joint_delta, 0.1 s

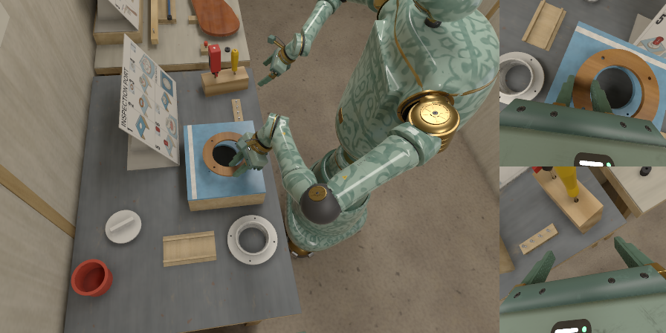R joints 37 62 -72 124 38 -82 -75, 409 -284 111, 57 -8 -82, -15 -99 0, 110. L joints 76 40 -100 112 65 -100 -46, 491 207 165, 53 23 -82, 37 -93 -3, 31. Torso joints 421. Base. Camera 480 723 1091, -3 -50 -87, -100 -6 7

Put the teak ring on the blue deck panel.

R500500500500499500500500 L497495500491495507496489 B500500500
